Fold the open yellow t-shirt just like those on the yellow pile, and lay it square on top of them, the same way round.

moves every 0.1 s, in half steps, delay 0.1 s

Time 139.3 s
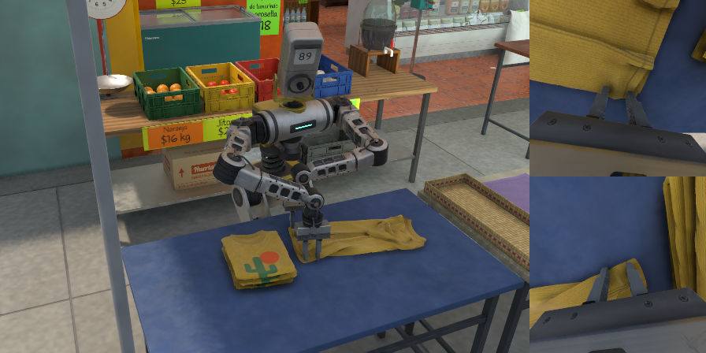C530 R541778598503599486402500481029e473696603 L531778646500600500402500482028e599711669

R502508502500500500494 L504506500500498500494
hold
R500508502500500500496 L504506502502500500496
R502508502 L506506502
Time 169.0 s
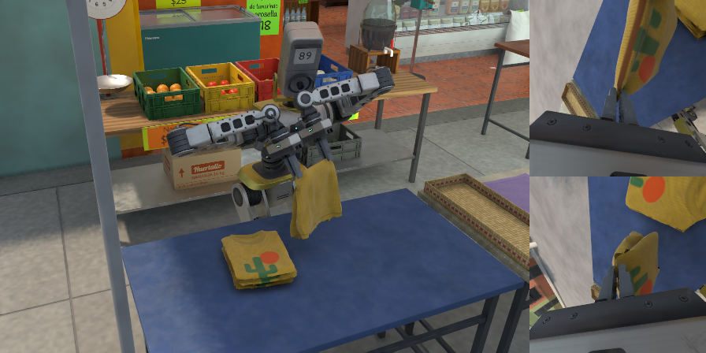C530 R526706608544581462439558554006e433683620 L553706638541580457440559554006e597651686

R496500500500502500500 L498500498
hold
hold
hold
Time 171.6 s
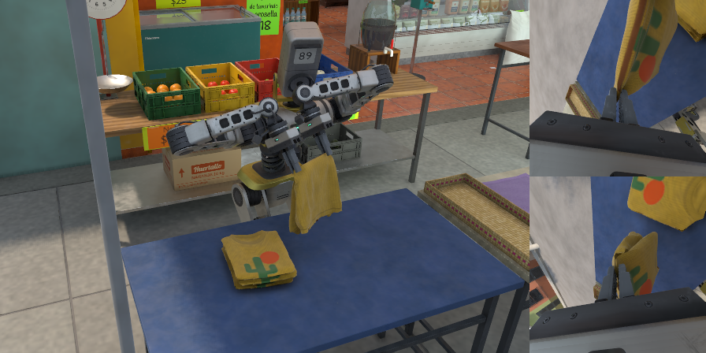C530 R525701608543581461440558555006e434681620 L552700638541580457440560554006e597649687

hold
B500500497
B501500486
B503500469
B505500453
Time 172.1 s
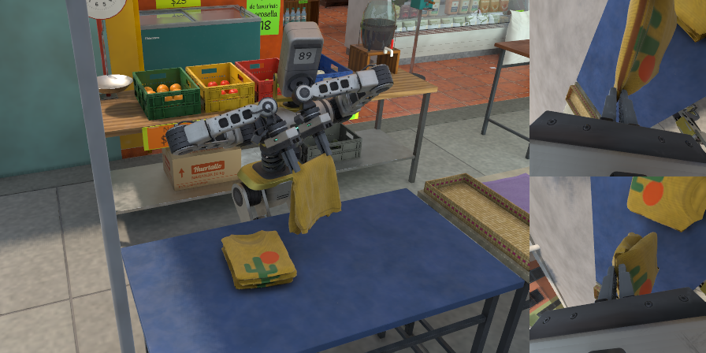C530 R522700607542581460441558556006e431681623 L550700637540580455442560555006e596649684

R498500500 L498500498 B505500443
R498500500 B505500443
B504500451
B503500466
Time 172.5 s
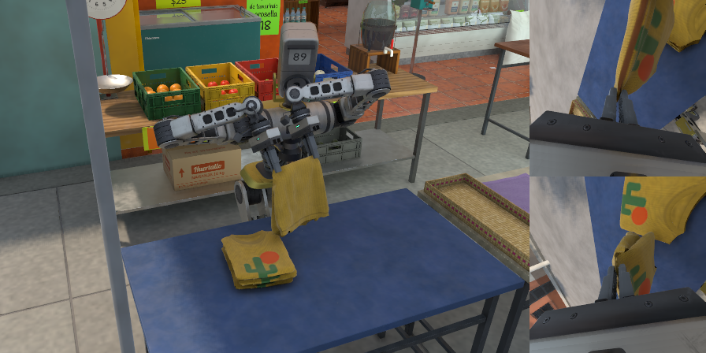C530 R507701606536581454450558564006e420681634 L539700631533580450450560563006e591649673

B502500485
R504498500 L502500502 B501500497
B500499500
R500500500 B500499497
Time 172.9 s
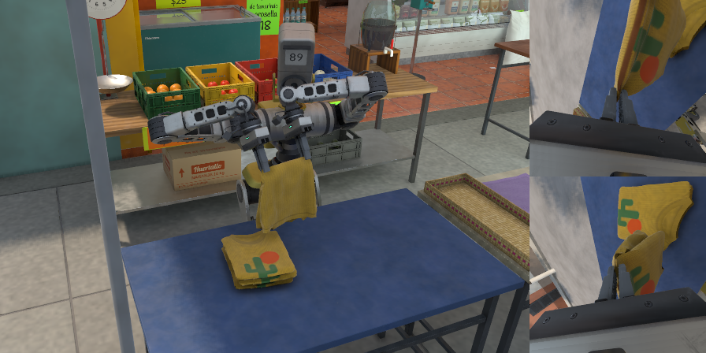C530 R501700606533581452454558567006e416681639 L534700629530580448454560566006e589649667

B500500495
B500501493
B501500492
B501500490
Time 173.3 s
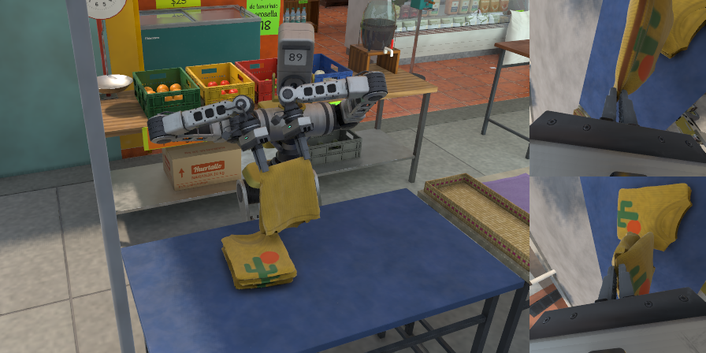C530 R499700607532581452455558568006e414681641 L533700629529580448455560567006e588649666

B501500489
B501500488
B501500487
B501500486
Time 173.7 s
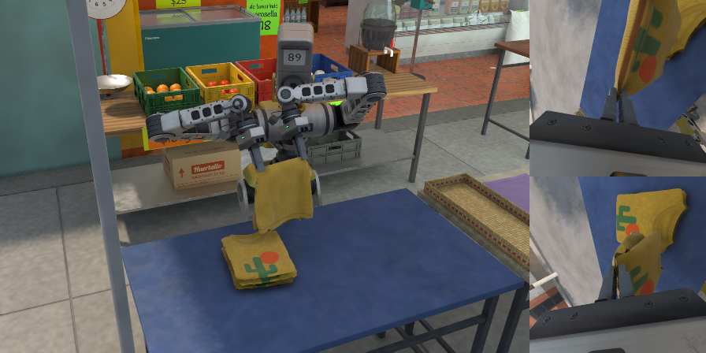C530 R496700607531581451457558569006e412681644 L531700629528580447457560568006e587649664

B502500485
B502500484
B502500483
B501500483
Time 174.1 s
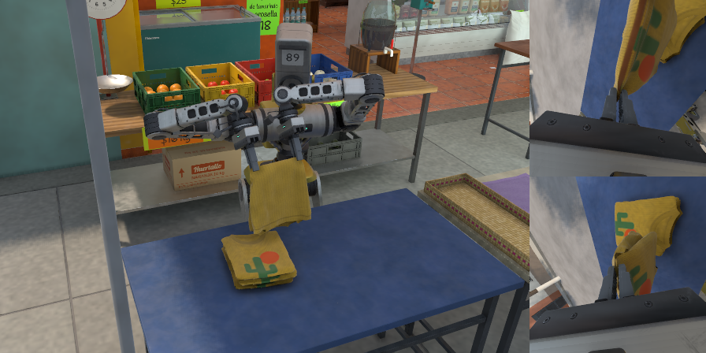C530 R492700607529581449460558571006e409681648 L527700627525580446460560570006e585649660

B501500482
B502500482
B502500482
B502500482
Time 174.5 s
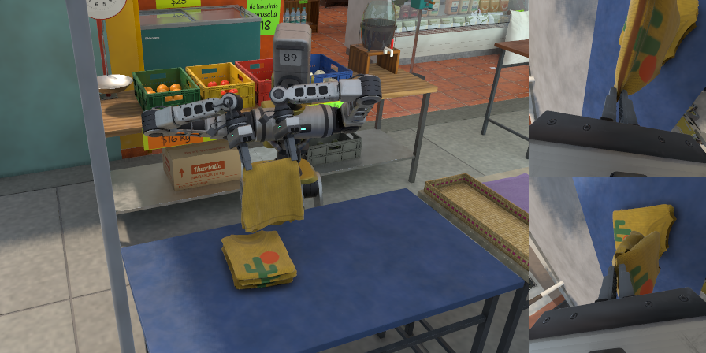C530 R486700609526581448464558573006e406681653 L522700627522580444464560572006e582649656

B501500482
B501500483
B501500483
B502500484
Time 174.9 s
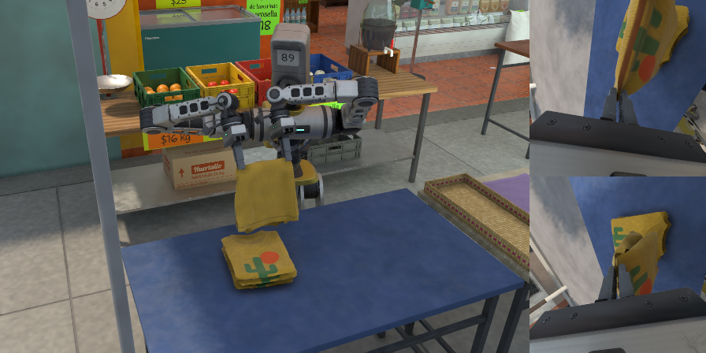C530 R481700610523581447468558575006e403681659 L518700626519580443468560574006e579649653

B502500484
B502500485
B501500486
B501500487
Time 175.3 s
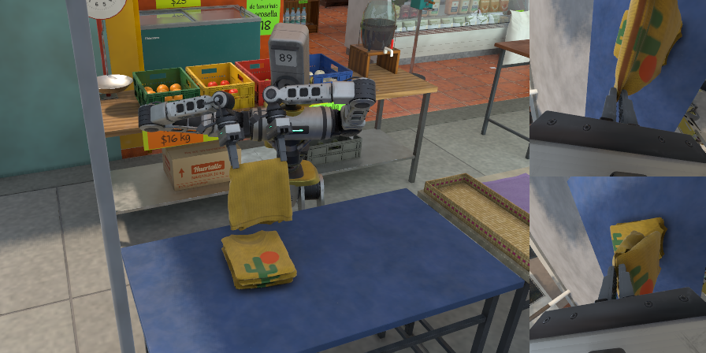C530 R476700611520581446472558576006e401681665 L513700625516580442472560575006e576649648

B501500488
B501500489
B501500491
B501500492
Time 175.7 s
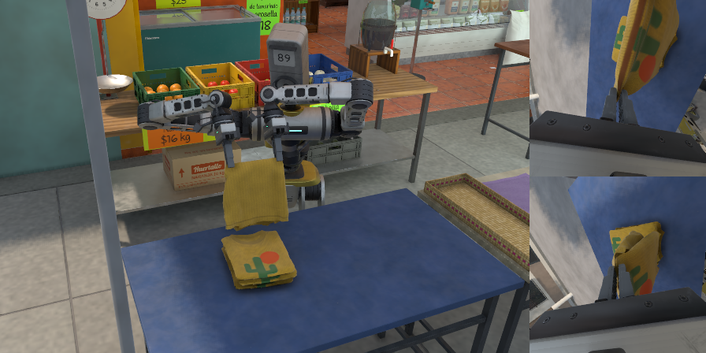C530 R472700613519581445475558577006e399681669 L511700625514580442475560576006e573649646

B500500494
B500500495
B500500497
B501500498
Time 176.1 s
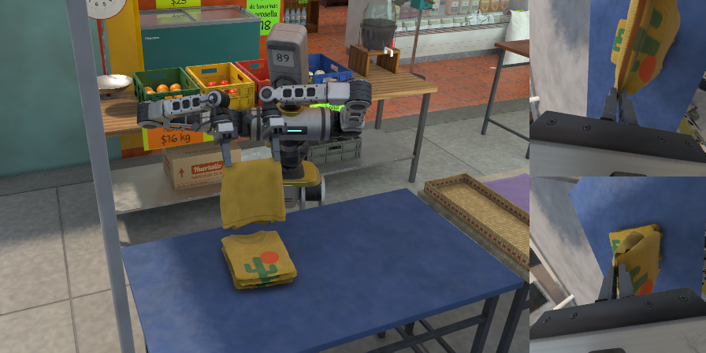C530 R470700613518581444476558578006e399681670 L509700626513580442476560577006e573649645

hold
hold
hold
hold
hold
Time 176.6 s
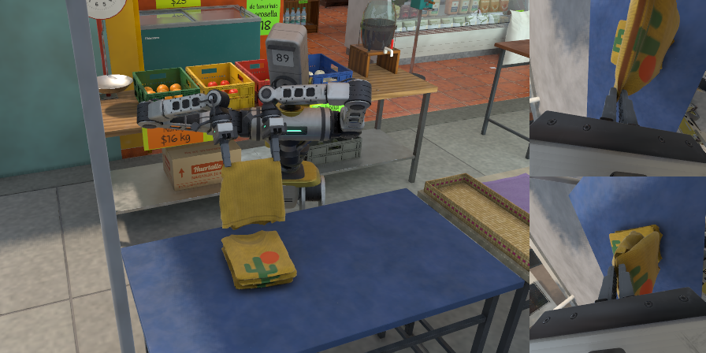C530 R470700613517581444476558578006e399681670 L509700625513580442476560577006e572649645

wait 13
R498500504502500500500 L498500504502500500500
R496502510506502502500 L496502508506502502500
R492502516510502504500 L494504510512502504500
R491504520514502504500 L492504514514502506500
R489508522516504506500 L489508518518504505500
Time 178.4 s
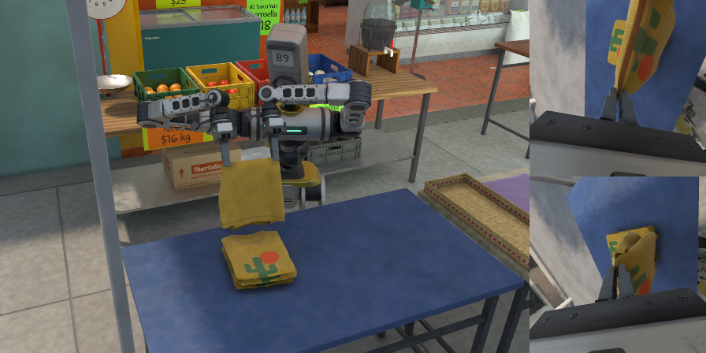C530 R469701616516584449476554581006e399680670 L508701627511584446476555580006e573651644

R487512524518504505500 L489510520520504505500
R487514524520502505500 L489512520522504505500
R487516524522502505500 L489516520522502505500
R489520522522502507500 L489522520522502507500
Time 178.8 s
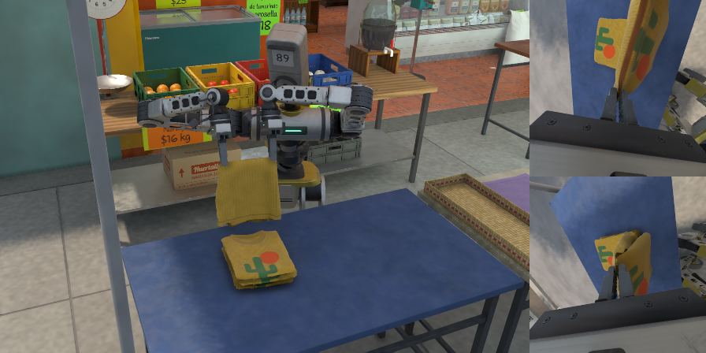C530 R466703621511591461476541588006e399680670 L505703631506591459476541588006e573654641

R489526520522502507490 L489526522522500507500
R490530516522500505500 L491530518522500505500
R492534514522500505500 L492532514522500505500
R494534510520500505500 L494534510520500505500
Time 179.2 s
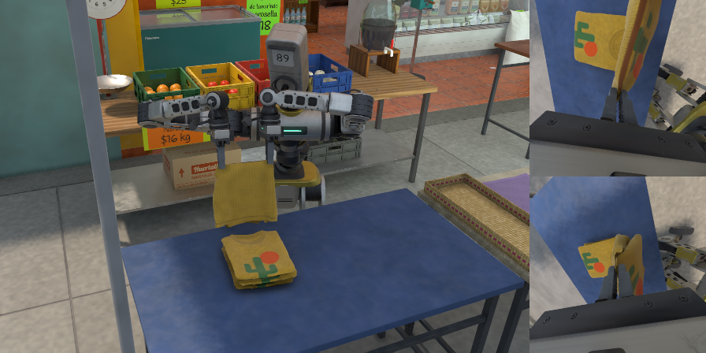C530 R464709625507597476475525594005e400681668 L503709635501597475475525594006e574660637

R498532506516500504500 L498532506516500504500
R498526504512500504500 L500526504512500504500
R500518502508500502500 L500520502508500504500
R500510502504500502500
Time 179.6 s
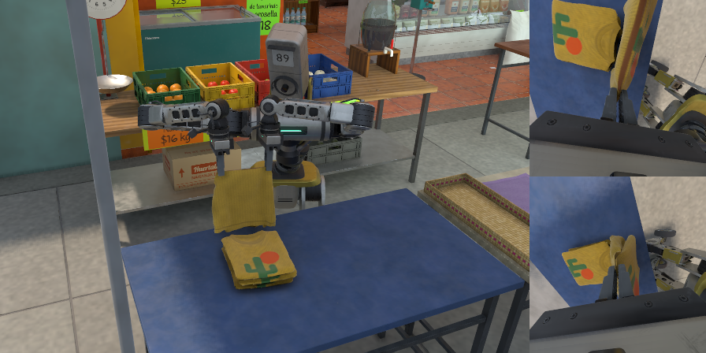C530 R463715626504599486474514596005e400681666 L502715637499599485474514596006e575664635

L500504500502500500500
hold
hold
hold
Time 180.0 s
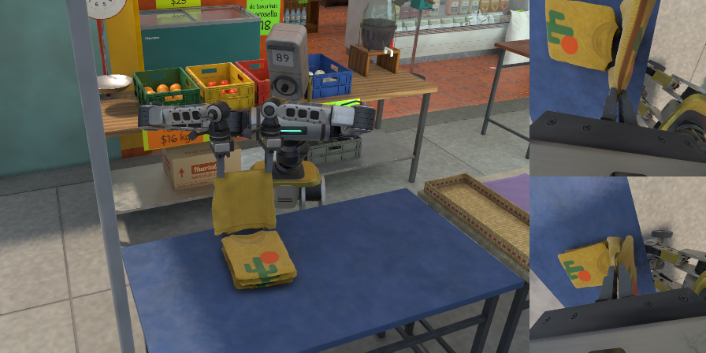C530 R463716626503599488474512596005e400682665 L503716637498599487474512596006e575665634

hold
hold
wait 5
R502504494 L500504496
R504508488502500500500 L502508490
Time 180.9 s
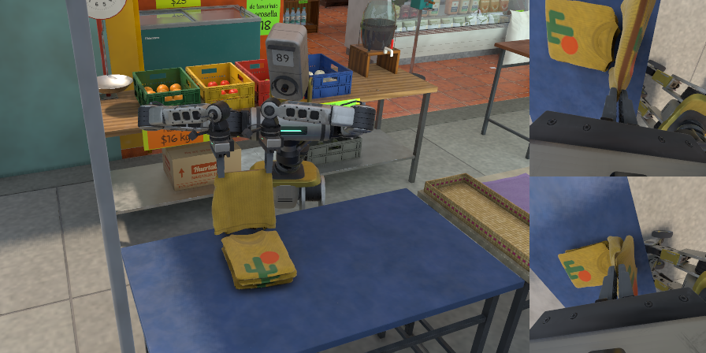C530 R463716626503599488474512596005e400682665 L503716637498599487474512596006e575665634

R505514482 L503514482
R505518476502500500500e508494488 L505518476502500500500
R507520468502500500500 L507520470504500500500
R511518462502500500500 L511518464
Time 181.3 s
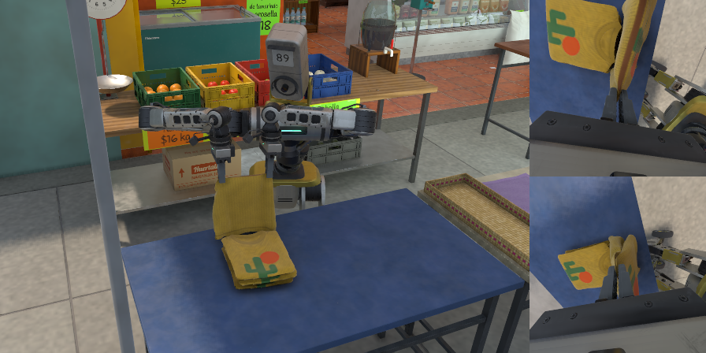C530 R465720622503599490474511596005e402681663 L503720633498599488474511596006e576667633

R513518460504500502500 L513516458504500502500
R511516458504500502500 L511514456504500502500
R511514458504500502500 L511516458504500502500
R511516458504500500500 L511518460504500502500
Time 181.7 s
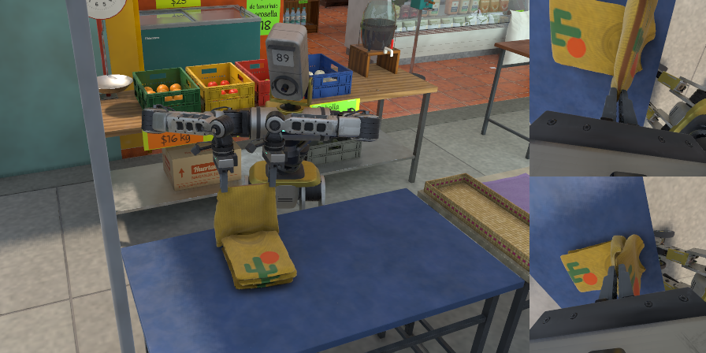C530 R467724612502600493474507596005e407680655 L506724623497600491474508596006e580673631

R511518460504500500500 L511520460504500502500
R511522460506500502500 L511520460504500500500
R511522460506500502500 L511522460506500500500
R511524462504500502500 L511524460506500502500
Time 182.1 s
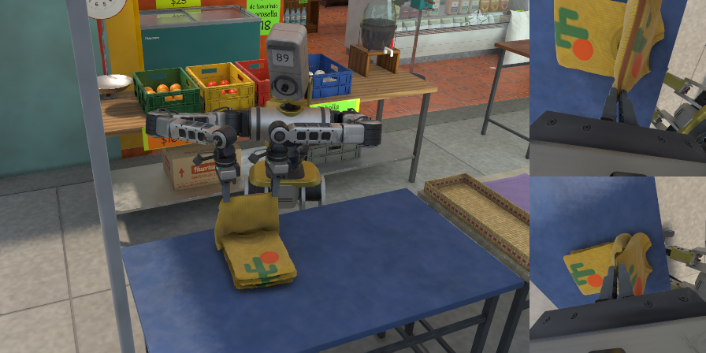C530 R469728604501600497474503596005e411681650 L508728615497600494474504597006e581676630

R509524462504500502500e523500475 L509524462504500502500
R509524462504502502500e525498475 L509524462504500502500
R509524462504500500500 L509526464504500502500
R511526464504500500500 L511526464504500502500
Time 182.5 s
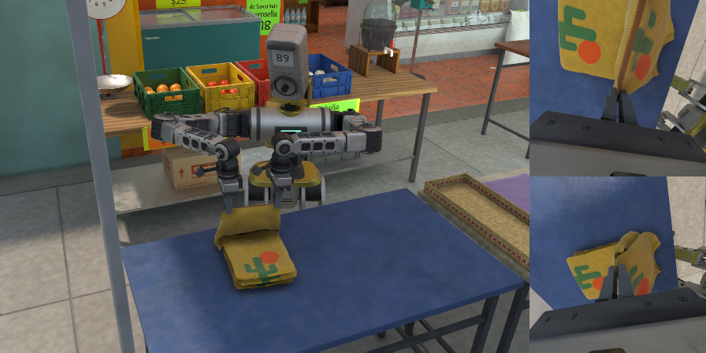C530 R472733596500600500474500597005e416681644 L510733607495600499474500597006e582681629

R511528464504500502500 L509526464504500500500
R509528464504500502500 L509526464504500500500
R509528464 L509528464504500502500
R509528466502500500500 L511530464504500502500
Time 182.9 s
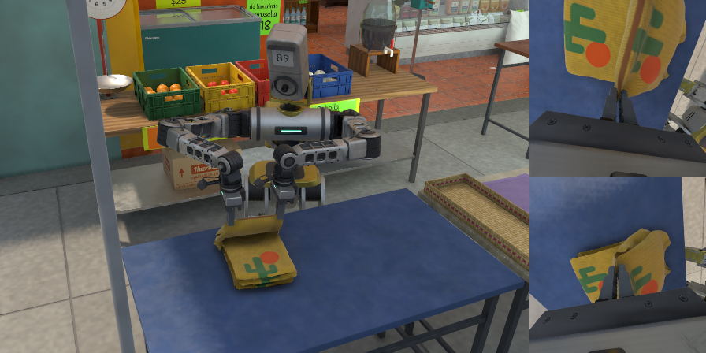C530 R474739588499600504474496596005e422683638 L513739599495600502474497597006e581685628

R511528464504500502500 L509528464
R509528464504500502500 L509528464502500502500
R509526464 L509528464502500502500
R509526464500500500500 L509528464502500500500
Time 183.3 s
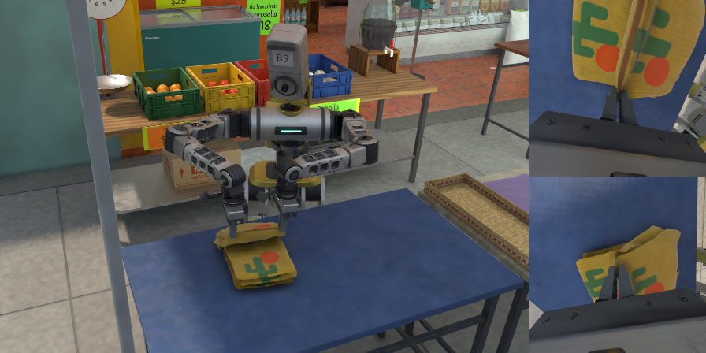C530 R476745581498600506474493596005e429686632 L515745591493600504474494596006e580690627

R511526462 L509526462
R511526462500500500500 L511526462
R511526462e539512481 L511526462
R509526462e541512481 L509526462
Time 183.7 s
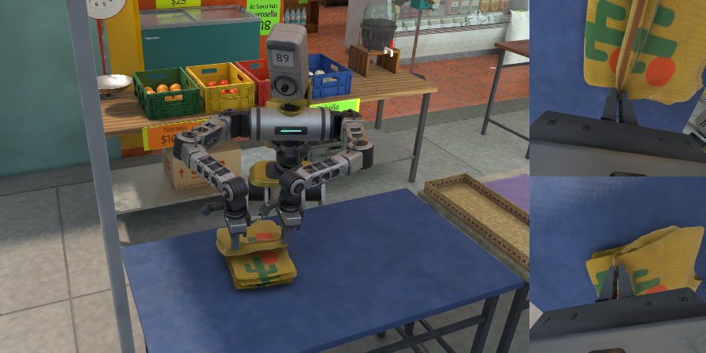C530 R478751571498600507474493596005e439691627 L517751582493600505474493596006e575694627

R509524466e540514483 L507522466
R507520472 L507518472
R505514478 L505514480
R504510486 L504510486
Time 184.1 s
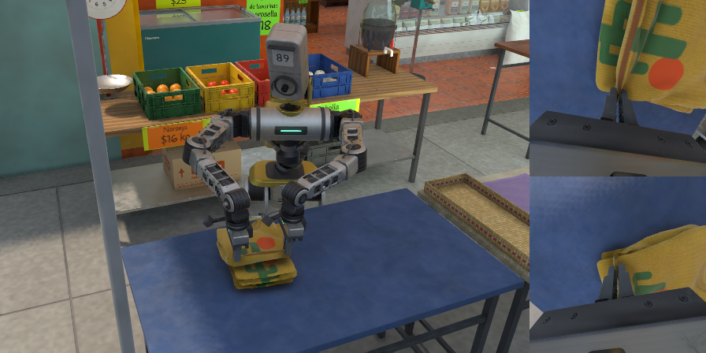C530 R480756565498600507474493596005e446694624 L519756576493600505475494596006e571697627

R502504492 L502504492
hold
R500500500
L500500500
hold
